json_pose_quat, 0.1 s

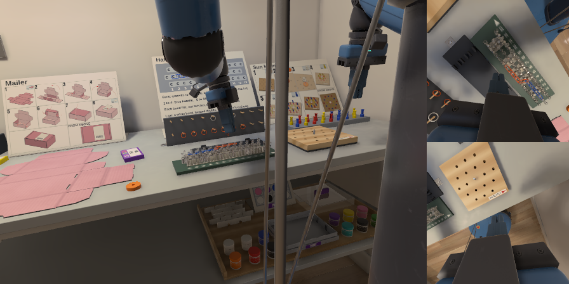R 435 -187 164, 14 0 -99, 0 -100 0, 2. L 482 152 79, -11 -17 -98, -83 55 0, 1. Base. Camera -223 172 250, 96 4 -28, 2 -100 -8
{"right": {"position": [0.435, -0.187, 0.164], "rotation": [0.001, 0.998, 0.002, 0.070], "gripper": 0.002}, "left": {"position": [0.482, 0.152, 0.079], "rotation": [0.090, 0.470, -0.877, 0.051], "gripper": 0.001}, "base": [0.000, 0.000, 0.000]}

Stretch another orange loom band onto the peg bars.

{"right": {"rotation": [0.001, 0.998, 0.002, 0.071], "gripper": 0.006}, "left": {"position": [0.470, 0.159, 0.081], "rotation": [0.098, 0.469, -0.876, 0.053], "gripper": 0.005}}
